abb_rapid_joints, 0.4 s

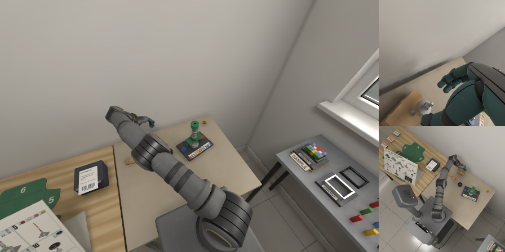R joints -33 68 -25 45 -16 72 101, 619 120 114, 3 -2 -100, 30 -95 3, 49, tips 13 8 104, 18 70 106, 3 71 105. Torso joints 579. Base. Camera 12 128 750, 62 -27 -74, -40 -92 0
MoveAbsJ [-33.5,67.6,-25.0,45.3,-16.3,72.2,101.2], vmax, fine, tool0;
g_MoveTo 49.4;
Set_thumb [12.6,8.5,104.4];
Set_index [17.9,70.1,105.5];
Set_middle [3.0,70.7,105.1];
Set_torso [578.6];
Set_base [0.0,0.0,0.0];

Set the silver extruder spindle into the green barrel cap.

MoveAbsJ [-33.5,70.2,-25.0,45.3,-16.3,70.6,102.6], vmax, fine, tool0;
g_MoveTo 38.9;
Set_thumb [12.6,13.5,104.4];
Set_index [17.9,65.1,105.5];
Set_middle [3.0,65.7,105.1];
Set_base [0.1,-0.1,0.0];
